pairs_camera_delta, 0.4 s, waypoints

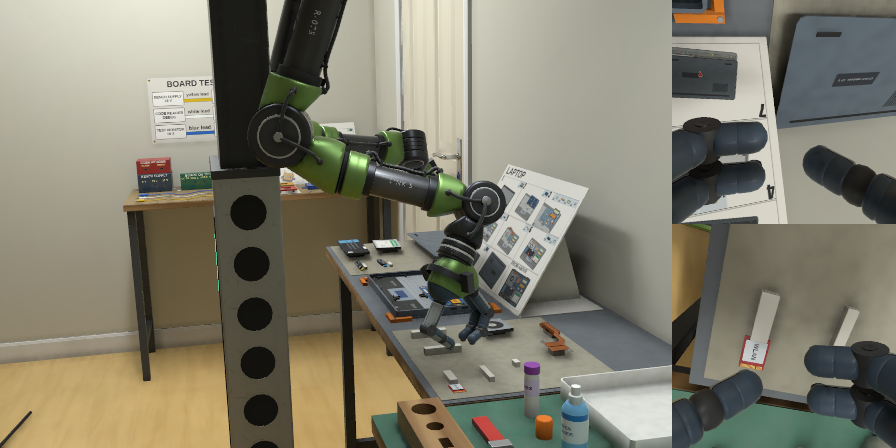R 205 202 1244, 13 97 21, 85 -22 49, 22, tips 0 -20 130, 12 19 131, -12 19 130. L 265 -44 1900, 48 71 51, -24 -45 86, 18, tips 0 19 129, 12 -17 131, -12 -17 130. Base. Camera 1327, -4 -98 -20

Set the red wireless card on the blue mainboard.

R: position x=-3 y=+29 z=-23 rotation rx=-0.1 ry=+15.3 rz=+12.1 grip=+1 thumb thumb_x=+0 thumb_y=+0 thumb_z=+0 index index_x=+0 index_y=+0 index_z=+0 middle middle_x=+0 middle_y=+0 middle_z=+0 | L: position x=+0 y=+0 z=+0 grip=-1 thumb thumb_x=+0 thumb_y=+0 thumb_z=+0 index index_x=+0 index_y=-1 index_z=+0 middle middle_x=+0 middle_y=+0 middle_z=+0
